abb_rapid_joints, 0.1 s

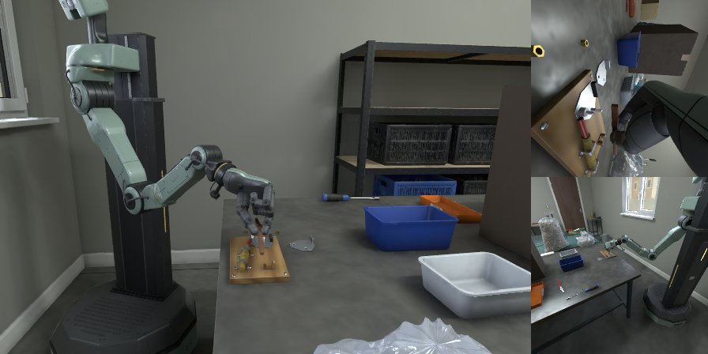R joints -72 31 95 -6 -61 -57, 361 701 75, 73 33 -60, -36 93 8, 0, tips 19 44 148, 22 68 151, 8 54 77, -13 52 68. Torso joints 415. Base. Camera 1058 903 361, -94 -26 -22, -26 96 1
MoveAbsJ [-71.9,30.9,94.9,-6.1,-61.5,-56.8], vmax, fine, tool0;
g_MoveTo 0.0;
Set_thumb [19.4,44.3,148.1];
Set_index [21.7,67.6,150.5];
Set_middle [8.1,53.6,76.9];
Set_ring [-13.5,51.6,68.0];
Set_torso [414.6];
Set_base [0.0,0.0,0.0];

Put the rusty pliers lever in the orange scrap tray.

MoveAbsJ [-68.4,30.2,97.3,-3.9,-62.7,-58.5], vmax, fine, tool0;
Set_thumb [20.4,54.3,145.1];
Set_index [23.6,56.6,146.5];
Set_middle [8.1,53.6,76.7];
